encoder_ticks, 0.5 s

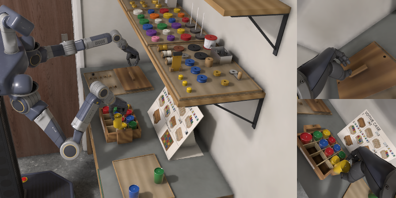R joints 34 51 -35 106 44 -105 1, 504 -185 990, 0 -1 -100, 89 45 0, 25, tips 15 19 124, 15 72 126, 6 45 63, -10 42 56, -22 42 51. L joints 39 81 -61 38 61 -62 -1, 710 421 949, 0 0 -100, -100 -9 0, 16, tips 15 -32 124, 23 -63 125, 6 -62 125, -10 -40 66, -21 -39 60. Torso joints 536. Base. Camera 269 -1533 2026, 23 80 -56, 97 -24 5
2437,2628,1650,3251,2553,858,2058,25,15,19,124,15,72,126,6,45,63,-10,42,56,-22,42,51,2495,2964,1357,2483,2744,1339,2038,16,15,-32,124,23,-63,125,6,-62,125,-10,-40,66,-21,-39,60,536,0,0,2048

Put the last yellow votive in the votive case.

2298,2642,1591,3243,2600,900,2056,10,16,37,120,17,55,121,6,45,63,-10,42,57,-21,41,52,2496,2965,1357,2484,2744,1338,2038,16,15,-32,124,23,-63,126,6,-62,125,-10,-40,66,-21,-39,60,535,0,0,2048
